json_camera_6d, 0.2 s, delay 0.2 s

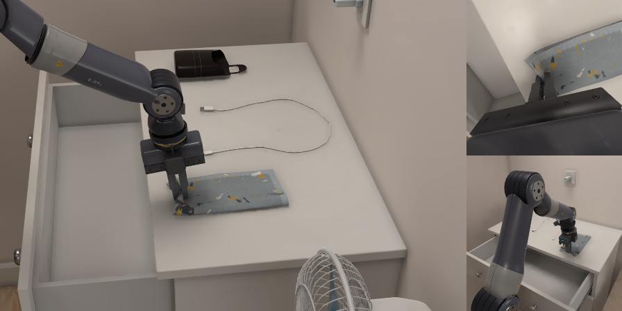R -102 70 1487, 10 80 60, 98 -19 8, 6. Camera 1897, 2 -81 -59
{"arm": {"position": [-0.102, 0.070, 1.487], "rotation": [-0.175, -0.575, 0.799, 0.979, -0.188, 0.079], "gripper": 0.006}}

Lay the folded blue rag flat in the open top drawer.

{"arm": {"position": [-0.107, 0.061, 1.479], "rotation": [-0.174, -0.578, 0.797, 0.961, -0.277, 0.009], "gripper": 0.000}}
